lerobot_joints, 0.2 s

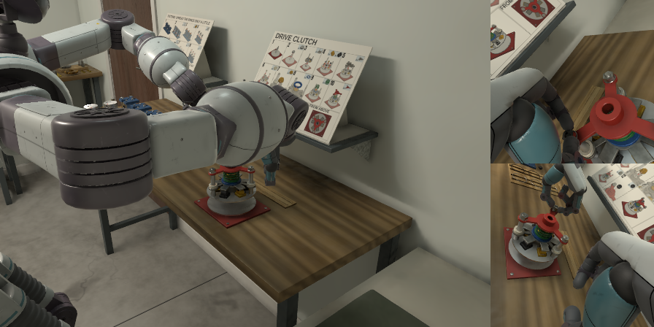R joints 26 98 -10 113 118 -52 -39, 560 -453 208, 0 -1 -100, 62 79 0, 15, tips 24 33 133, 26 84 135, 9 55 92. L joints 123 20 -108 112 56 -56 73, 633 -166 152, 2 -1 -100, -83 56 -2, 3, tips 25 -41 133, 27 -74 135, 9 -56 78. Torso joints 493. Base. Camera -63 -1185 702, 54 73 -42, 80 -60 0
{"right_j1.pos": 26.2, "right_j2.pos": 98.2, "right_j3.pos": -9.6, "right_j4.pos": 113.3, "right_j5.pos": 117.8, "right_j6.pos": -51.7, "right_j7.pos": -39.2, "right_grip.pos": 13, "right_thumb_x.pos": 23.9, "right_thumb_y.pos": 33.3, "right_thumb_z.pos": 133.5, "right_index_x.pos": 25.7, "right_index_y.pos": 83.6, "right_index_z.pos": 135.4, "right_middle_x.pos": 8.8, "right_middle_y.pos": 54.6, "right_middle_z.pos": 92.3, "left_j1.pos": 122.6, "left_j2.pos": 19.8, "left_j3.pos": -108.2, "left_j4.pos": 112.3, "left_j5.pos": 56.5, "left_j6.pos": -55.8, "left_j7.pos": 73.5, "left_grip.pos": 3, "left_thumb_x.pos": 24.9, "left_thumb_y.pos": -41.0, "left_thumb_z.pos": 132.7, "left_index_x.pos": 26.7, "left_index_y.pos": -73.5, "left_index_z.pos": 135.3, "left_middle_x.pos": 8.9, "left_middle_y.pos": -56.2, "left_middle_z.pos": 78.3, "t1.pos": 492.8, "forward.pos": 0.0, "left.pos": 0.0, "turn_left.pos": 0.0}

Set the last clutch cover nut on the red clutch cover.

{"right_j1.pos": 26.2, "right_j2.pos": 98.2, "right_j3.pos": -9.7, "right_j4.pos": 113.4, "right_j5.pos": 117.8, "right_j6.pos": -51.6, "right_j7.pos": -39.2, "right_grip.pos": 13, "right_thumb_x.pos": 23.7, "right_thumb_y.pos": 33.6, "right_thumb_z.pos": 133.5, "right_index_x.pos": 25.7, "right_index_y.pos": 83.8, "right_index_z.pos": 134.9, "right_middle_x.pos": 8.8, "right_middle_y.pos": 54.6, "right_middle_z.pos": 92.5, "left_j1.pos": 124.2, "left_j2.pos": 21.9, "left_j3.pos": -111.0, "left_j4.pos": 109.8, "left_j5.pos": 66.6, "left_j6.pos": -41.1, "left_j7.pos": 51.0, "left_grip.pos": 0, "left_thumb_x.pos": 24.7, "left_thumb_y.pos": -44.0, "left_thumb_z.pos": 131.2, "left_index_x.pos": 27.6, "left_index_y.pos": -68.8, "left_index_z.pos": 133.6, "left_middle_x.pos": 8.7, "left_middle_y.pos": -55.6, "left_middle_z.pos": 78.9, "t1.pos": 493.0, "forward.pos": 0.0, "left.pos": 0.0, "turn_left.pos": 0.0}
